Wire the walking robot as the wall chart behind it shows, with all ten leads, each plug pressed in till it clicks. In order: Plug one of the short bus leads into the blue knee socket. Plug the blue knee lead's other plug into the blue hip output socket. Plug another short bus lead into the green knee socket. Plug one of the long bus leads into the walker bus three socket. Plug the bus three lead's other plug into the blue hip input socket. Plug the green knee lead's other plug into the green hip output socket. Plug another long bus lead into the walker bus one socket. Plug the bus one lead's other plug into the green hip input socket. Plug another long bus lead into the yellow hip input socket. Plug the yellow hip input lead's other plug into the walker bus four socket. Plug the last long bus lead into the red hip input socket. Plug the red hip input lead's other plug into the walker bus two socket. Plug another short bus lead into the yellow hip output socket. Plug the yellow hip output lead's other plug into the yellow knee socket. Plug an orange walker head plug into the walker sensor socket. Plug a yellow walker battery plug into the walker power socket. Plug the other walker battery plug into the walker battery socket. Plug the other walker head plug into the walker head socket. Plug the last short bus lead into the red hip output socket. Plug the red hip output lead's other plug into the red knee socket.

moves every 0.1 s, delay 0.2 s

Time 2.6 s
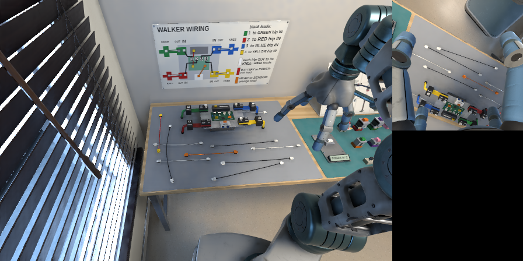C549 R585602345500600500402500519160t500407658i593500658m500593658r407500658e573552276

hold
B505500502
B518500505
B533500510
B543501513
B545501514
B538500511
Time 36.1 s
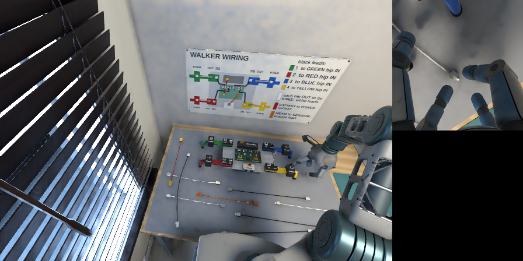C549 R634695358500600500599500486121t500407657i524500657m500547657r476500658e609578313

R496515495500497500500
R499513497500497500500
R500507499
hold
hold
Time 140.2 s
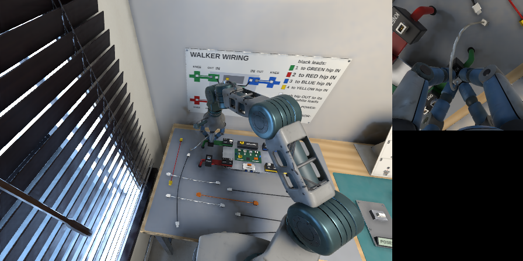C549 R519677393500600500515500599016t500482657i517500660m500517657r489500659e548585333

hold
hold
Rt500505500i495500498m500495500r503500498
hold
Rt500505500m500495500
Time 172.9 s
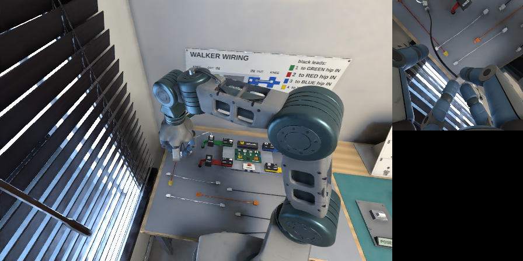C549 R486627348500600500494500400070t500430657i518500660m500519657r490500658e543559303

R528477488500530500500
R531488474500533500500
R533495469500534499500
R534496469500535499500
R536497474499535500500
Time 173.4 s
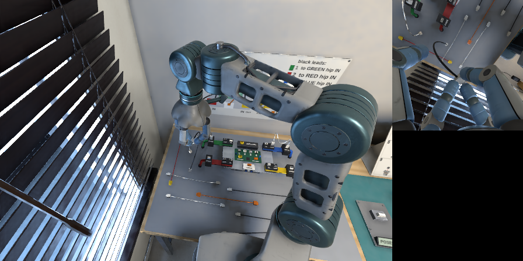C549 R501618339500600500441500419070t500430657i518500660m500519657r490500658e556554295

R540499479499535500500
R543501485499535500500
R544502490499535499500
R546503494499534499500
R546503495499534500500
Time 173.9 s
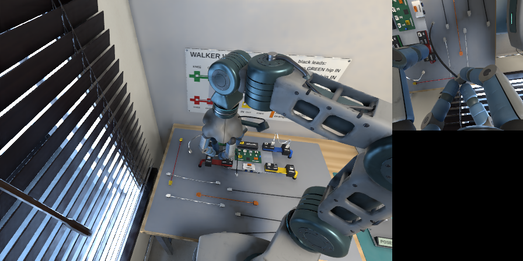C549 R521618330500600500406500466070t500430657i518500660m500519657r490500658e573552280

R547503495500534500500
R547503496500534499500
R546503496499534499500
R546503496499534499500
R546503495500534500500
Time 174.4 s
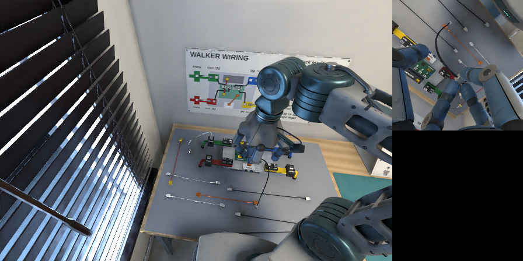C549 R548620327500600500406500535070t500430657i518500660m500519657r490500658e584553266

R546503495500534500500
R546503495500533499500
R546503496499533499500e502498485
R546502496500534499500
R547503495500534499500
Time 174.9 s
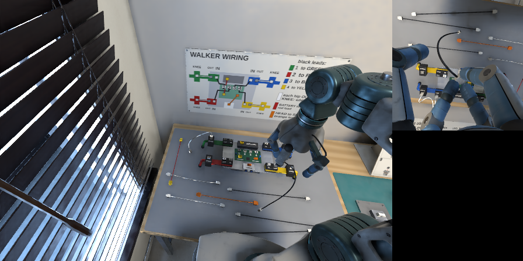C549 R571621325500600500440500580070t500430657i518500660m500519657r490500658e586553254

R545503497500534500500
R545504497500534500500
R542509498500531499500
R535518502500525499500
R524528509500517499500
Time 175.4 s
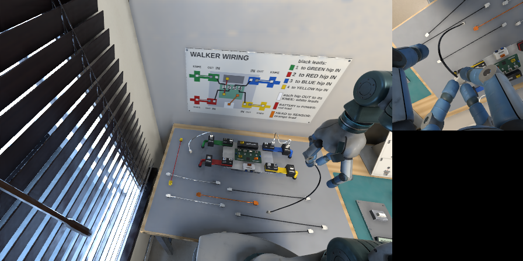C549 R595624323499600500498500600070t500430657i518500660m500519657r490500658e585552252

R513537513500509499500
R504542515500503499500
R500543516
R499543517
R499543517
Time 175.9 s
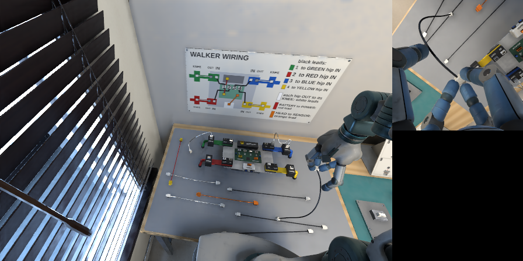C549 R602645330500600499515501599070t500430657i518500660m500519657r490500658e587553264

R499542518
R500540520
R500535521
R500527522
R501519523
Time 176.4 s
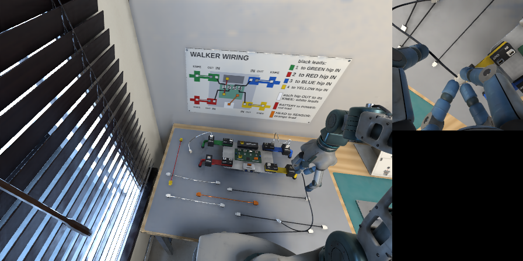C549 R603666340499600499515501599070t500430657i518500660m500519657r490500658e590557283

R502514524
R503511525
R503510524
R502507517
hold
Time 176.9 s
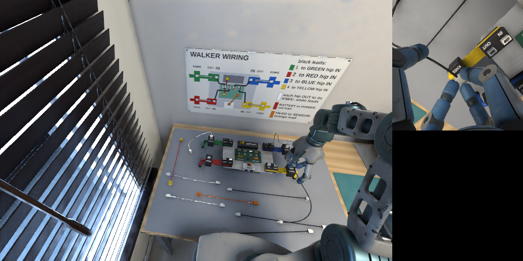C549 R604673351500600499515501599070t500430657i518500660m500519657r490500658e592562297

hold
hold
hold
hold
R500501500
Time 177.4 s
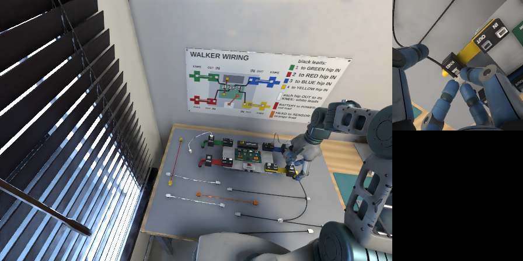C549 R605673353500600499515501599070t500430657i518500660m500519657r490500658e592563298

R501505500501500500500
R502509499
R501509499
R500508500
R500507501
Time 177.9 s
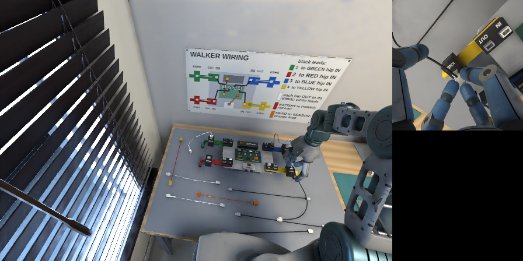C549 R605676353500600500515500599070t500430657i518500660m500519657r490500658e593564300

R500507501r500500499
R499507501r500500499
R499506500r501500498
R500505499r504500497
R501503499500501499500r507500496
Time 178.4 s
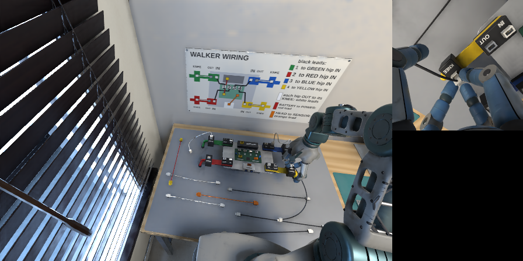C549 R605678354500600501514499599070t500430657i516500659m500519657r487500658e593565301

R501501499r510500495
Rr510500496
Rr509500497
R500500500500500500500r508500498
hold
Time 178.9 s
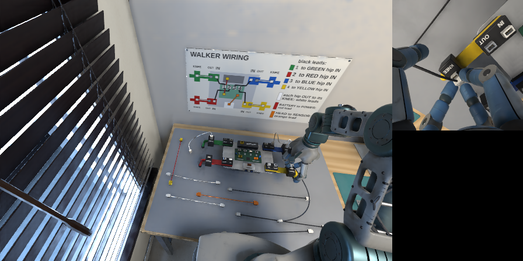C549 R605678354500600501515499599070t500430657i517500660m500519657r488500658e593565301

Rr509500497
Rr511500495
Rr512500494
Rr510500495
R500499500r508500495
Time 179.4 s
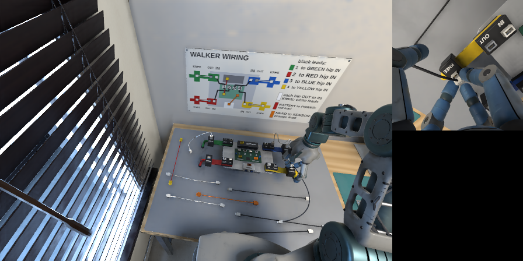C549 R605678353500600501515499599070t500430657i518500660m500519657r489500659e593565301

R500496500499500500500r507500496
R500492500r505500496
R500488498
R499489493
R498494487
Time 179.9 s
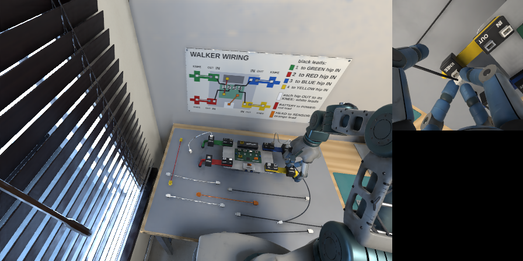C549 R605675353500600500515500599070t500430657i518500660m500519657r489500658e592563299

R498498488
hold
hold
hold
hold
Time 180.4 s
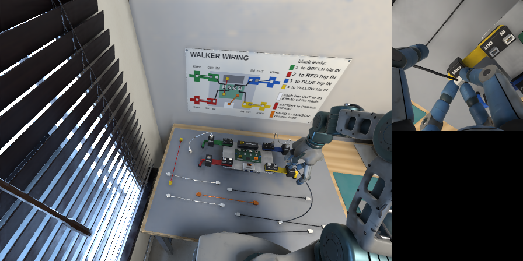C549 R604673349500600500515500599070t500430657i518500660m500519657r489500658e592561295

Rt500521501m500495501r502500500
Rt500518503r503500500
Rt500513503m500495500r505500499
Rt500512503m500493499r507500498
Rt500514502m500491497r509500496
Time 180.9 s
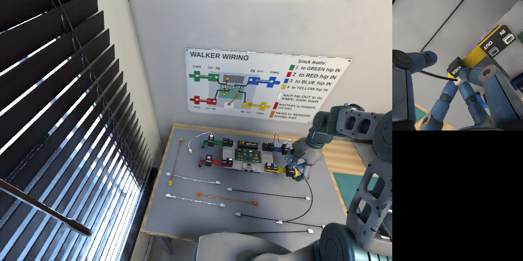C549 R604673349500600500515500599051t500447660i517500660m500516659r488500659e592561295

Rt500516500m500489495r509500495
Rt500518498m500490495r507500496
Rt500518497m500492495r506500496
hold
hold
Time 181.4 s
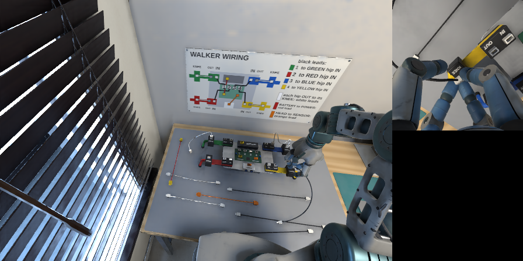C549 R604673349500600500515500599022t500474659i518500660m500514658r490500658e592561295

hold
R500502495
R499504491
R499506493
R499507498
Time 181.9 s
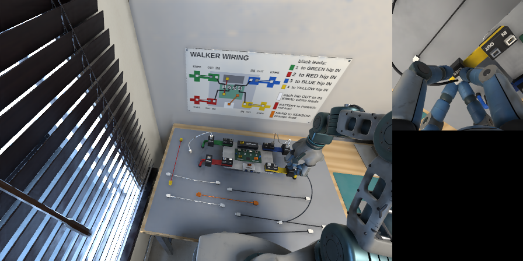C549 R604674347500600500515500599017t500477659i518500660m500513657r489500658e592561294

R500506502
R501503505
R501500506
R501500506
R501501505
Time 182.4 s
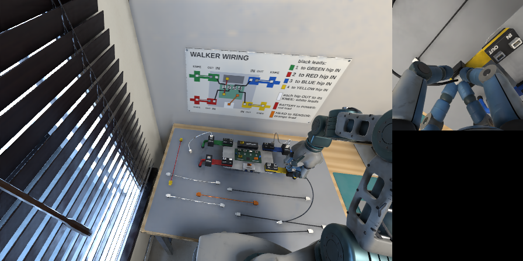C549 R604676349500600500515500599016t500477659i518500660m500512657r489500658e592562296

R501502505
R500502504t500505499m500503502r501500500
R500502503m500508504r502500499
Rm500512505r503500498
Rm500514506r505500497
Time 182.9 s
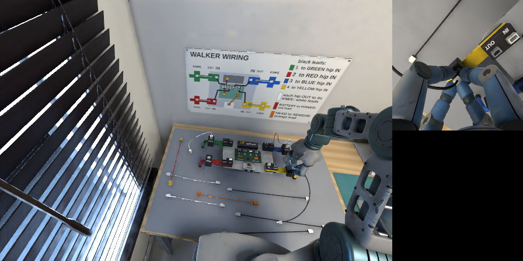C549 R605677350500600500515500599008t500482658i518500660m500509655r489500658e592563299

Rr507500496
Rr508500496
Rt500505500m500504502r501500500
hold
Rt500503500
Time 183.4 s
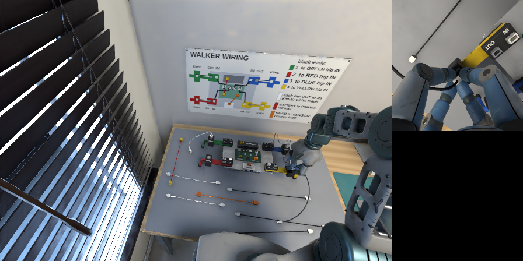C549 R605677350500600500515500599006t500484658i518500660m500509655r489500658e592563298

Rt500509495i480500490m500491496r516500492
Rt500518489i467500481m500479487r529500482
Rt500524484i459500471m500470478r537500472
hold
Rt500522486
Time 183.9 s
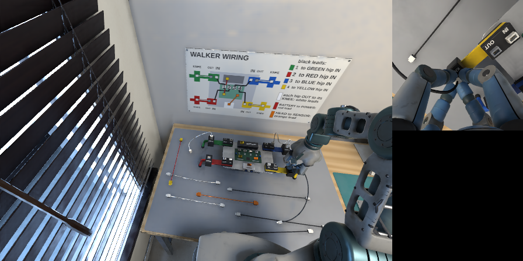C549 R605677350500600500515500599002t500486657i516500660m500508655r490500658e592563298

R500500501m500471479r535500473
R500496500
R499491499
R499487500
R500489500
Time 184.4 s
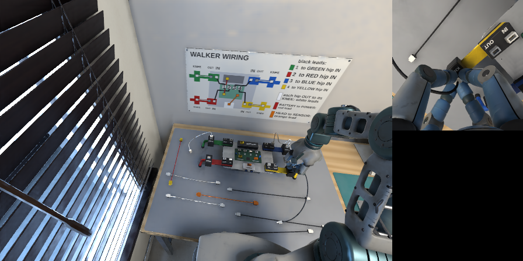C549 R605675350500600500515500599002t500487657i516500659m500508655r490500658e592562297

hold
R500499500
hold
hold
hold
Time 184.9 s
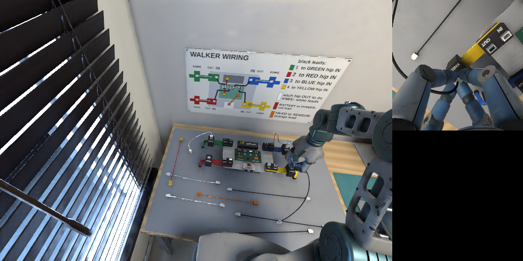C549 R605672350500600500515500599002t500487657i516500659m500508655r490500658e592561296

Rt500521488i504500499r494500500
Ri506500500
Rr494500500
Ri506500500r494500500
Ri506500500r494500500
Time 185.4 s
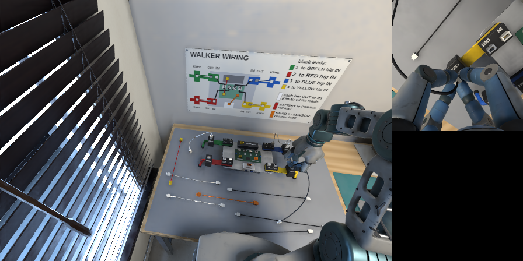C549 R605672350500600500515500599002t500487657i521500659m500508655r485500658e592561296

Ri506500500r494500500
Ri507500500r494500499
hold
hold
hold
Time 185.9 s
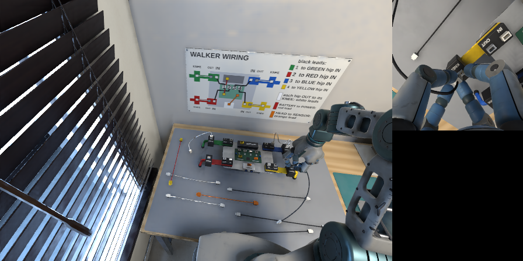C549 R605672350500600500515500599002t500487657i529500659m500508655r477500657e592561296

hold
R493496505i511500501r490500501
R485493510
R474494518r490500502
R466498523r489500501
R462500526r491500501
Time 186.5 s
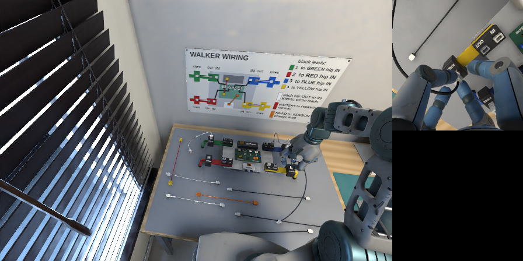C549 R599670355500600500515500599002t500487657i540500660m500508655r468500658e589561298

R462501526
R462500527
R462500526
R462500526
R464501524e483510520
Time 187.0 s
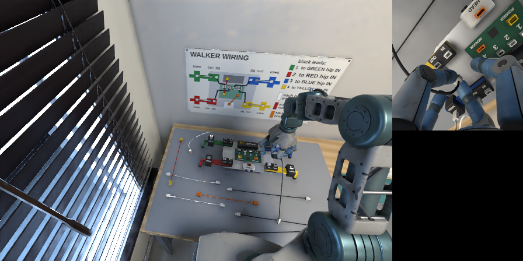C549 R578670369500600500515500599002t500487657i541500660m500508655r459500659e579564310

R473507519
R483512512
R492509505
R498503501
hold
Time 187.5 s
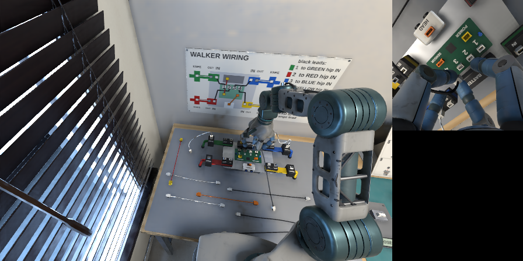C549 R566674377501600500515500599002t500487657i541500660m500508655r459500659e573568318

hold
hold
R501506500500499501500
R501512500
R501513501
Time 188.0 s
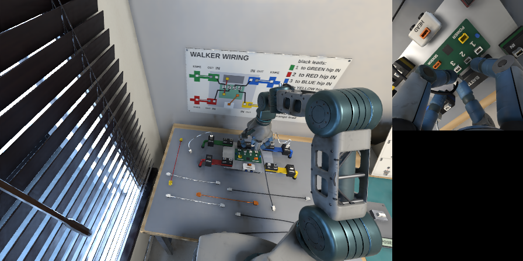C549 R566674377500600500515500599002t500487657i541500660m500508655r459500659e573568318

R500511500
R500508500
R500507500
R500506500
R500505500
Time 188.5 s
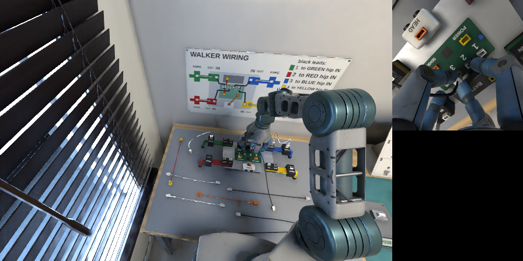C549 R566680377499600500514500599002t500487657i541500660m500508655r459500659e573571321

R500506500
R500508500
hold
R500508500
hold
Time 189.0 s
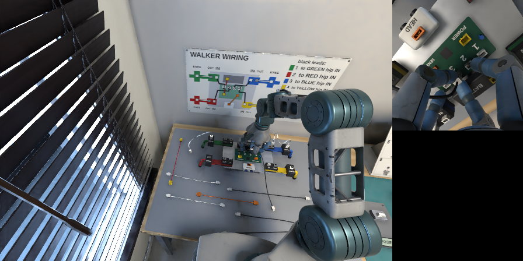C549 R566681378499600500514500599002t500486657i541500660m500507655r459500659e573571322

hold
R500503500
R500498499
R500497499
R500497499
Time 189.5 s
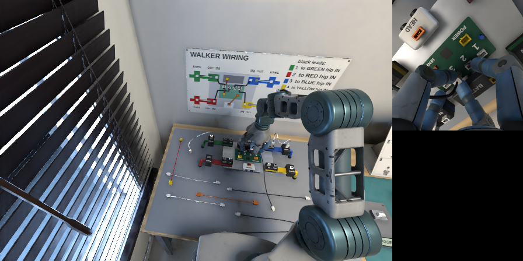C549 R566681377499600500514500599002t500486657i541500660m500508655r459500659e573571321

R500499500
R500502500
R500504500
R500505500
R500506500
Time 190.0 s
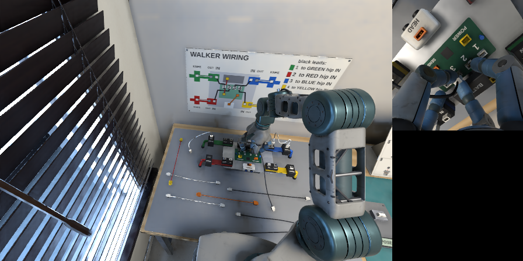C549 R566681377499600500514500599002t500486657i541500660m500508655r459500659e573570321

R500507500
R500507500
hold
R500506500i501500501
hold
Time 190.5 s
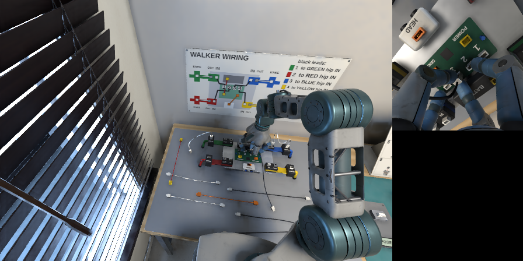C549 R566682377499600500514500599002t500486657i541500660m500508655r459500659e573571322

hold
R500507500
R500508500i498500500
R500509500
hold
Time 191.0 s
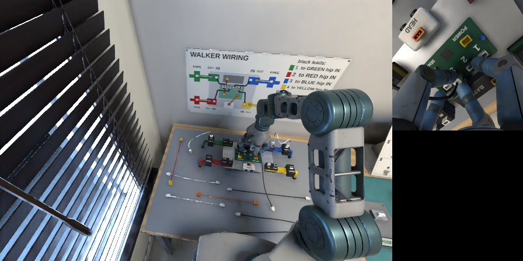C549 R566682378499600500514500599002t500486657i542500661m500508655r459500659e573571322

Ri499500500
hold
Ri498500500
hold
hold
R500503499
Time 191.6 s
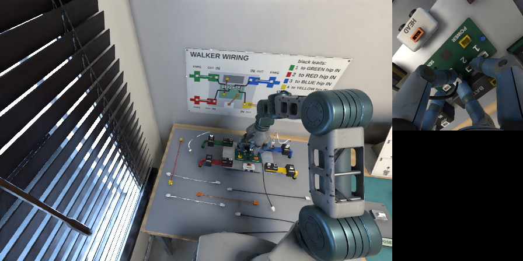C549 R566682378498600501514500599002t500486657i542500660m500508655r459500659e573571322

R500500499
R500500500
Ri499500500
hold
Ri498500500
Rt500505496m500491493
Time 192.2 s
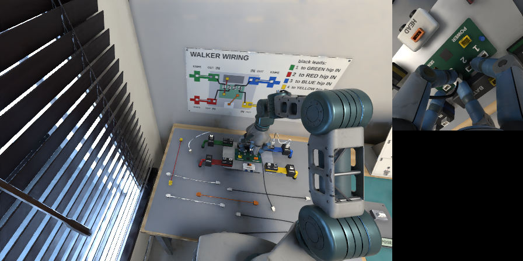C549 R566682377499600500514500599002t500487657i542500660m500508655r459500659e573571322

Rt500492498m500506500
Rt500492498i497500500
Rt500492498m500506500
Rt500491501m500507501
R501501500t500496502i496500499m500510503
Rt500499502m500513505
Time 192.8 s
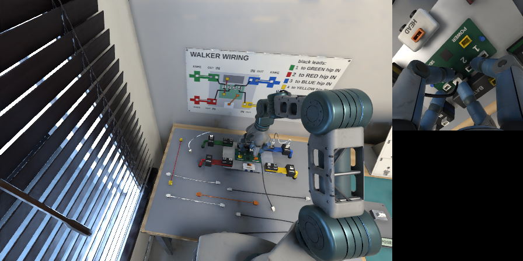C549 R566682377499600500514500599014t500478655i542500661m500511654r459500659e573571322

Rt500502501m500514506
hold
Rm500512505
Ri498500499m500512505
Ri498500500
Ri499500500m500511505
R501499502
R501490502i499500500m500510505
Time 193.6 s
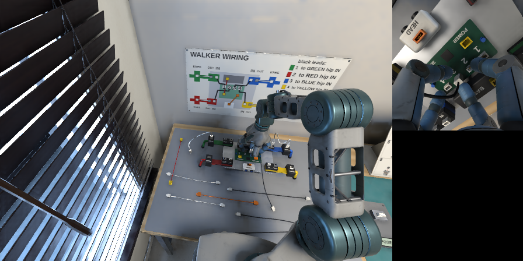C549 R566682377499600500514500599018t500476657i541500660m500513654r459500659e573571322

R501478502m500510505
R500465501i501500500
R500458500i501500499m500498500r499500499
R500456500i502500498m500494499
R500457500i502500498r498500499
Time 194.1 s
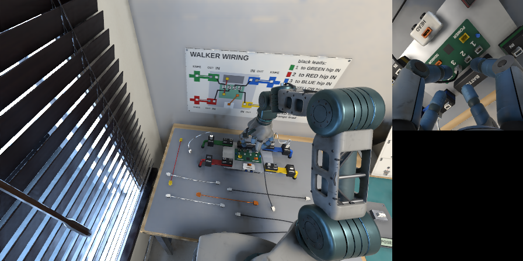C549 R566666377499600500514500599027t500476657i541500660m500522659r459500658e573565316

R500463500m500496499
R500470500i501500499
R500484500t500500501
R500495500m500499500
hold
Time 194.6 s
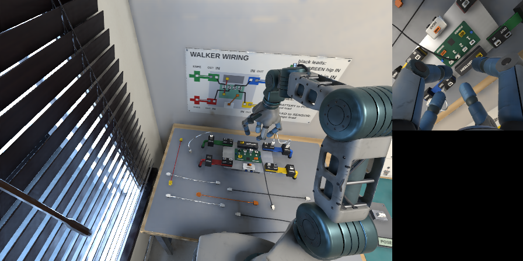C549 R566651377499600500514500599022t500476657i543500658m500517658r457500658e573561309

hold
R502500494500507499500
R504501487500515499500
R507501479500522500500e507495481
R509502473500528500500e509494477
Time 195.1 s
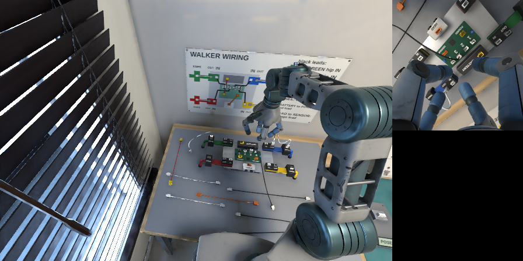C549 R567651374500600500525500597021t500476658i543500658m500516658r457500658e574560307

R509502469500532500500
R509501469500533500500
R509501469500532500500
R510502469500532500500
R510502469499533501500
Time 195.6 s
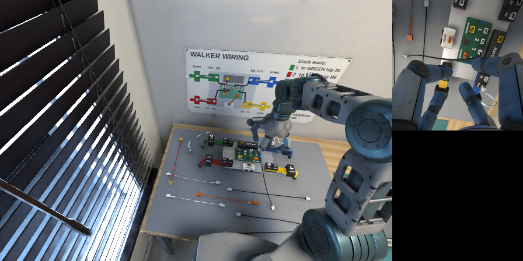C549 R572652359501600501573499568021t500476658i543500658m500516658r457500658e577556293

R510502470499533501500
R510502469500533500500
R509502469500533500500
R509501469500533500500
R510502469499533500500
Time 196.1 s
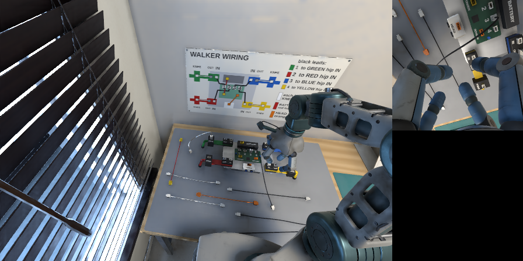C549 R577653340500600501600500507021t500476658i543500658m500516658r457500658e580553279

R510502469499533500500
R509502469500533500500e507500472
R509502470500532500500e509500472
R509501471500530501500e509500474
R507501477499525501500e507500479
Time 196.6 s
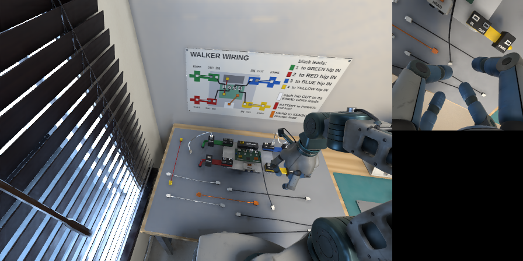C549 R582654324501600501586500449021t500476658i543500658m500516658r457500658e583552263

R505501483499518500500
R503501491500510500500
hold
hold
hold
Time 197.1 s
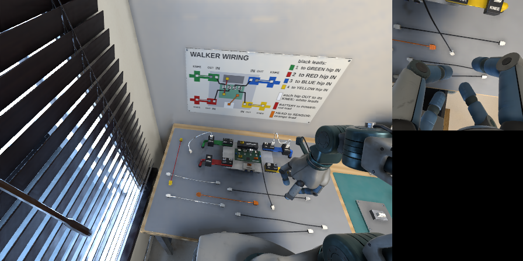C549 R584655318500600501572500431021t500476658i543500658m500516658r457500658e585552255

Rt500489500i494500502m500506500r506500502
Rt500480504
Rt500474505i493500501m500506500r507500501
Rt500473503i490500499m500506499r509500499
Rt500473501i490500499m500507500r510500499
Rt500473498i490500499r510500499
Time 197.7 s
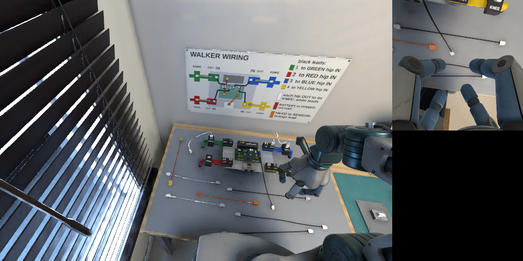C549 R584655318500600500572500431050t500453662i537500659m500522658r463500659e585552256

Rt500476497i493500499r508500499
Rt500481496
Rt500486497
Rt500489498
hold
